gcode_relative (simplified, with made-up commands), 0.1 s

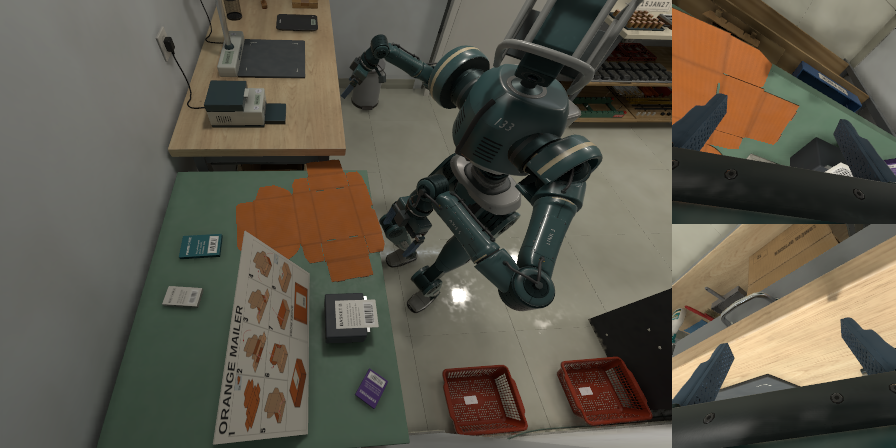R 251 -570 160, 38 -32 -87, 64 77 -1, 110. L 398 128 131, 24 1 -97, 0 100 1, 110. Base. Camera 782 467 901, -25 -48 -84, -92 38 5

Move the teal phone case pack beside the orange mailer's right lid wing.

M100 (base) 8.3 5.8 2.1
